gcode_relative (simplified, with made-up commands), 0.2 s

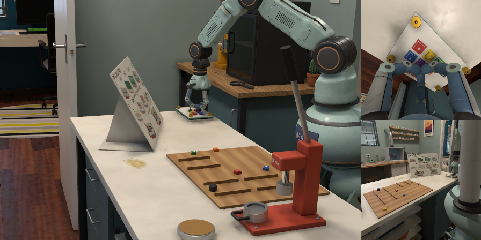R 292 -483 38, 0 0 -100, 19 -98 0, 1, tips 0 -10 131, 7 4 131, -7 4 131. Base. Camera 1094 1587 590, -32 -91 -26, -95 32 2

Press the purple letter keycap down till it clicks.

G91 G1 X0.0 Y-0.1 Z-6.9 A0.0 B0.0 C0.0 S4.2
M100 (thumb) 0.0 -1.3 1.1
M100 (index) 2.4 1.3 1.9
M100 (middle) -2.9 1.2 1.9
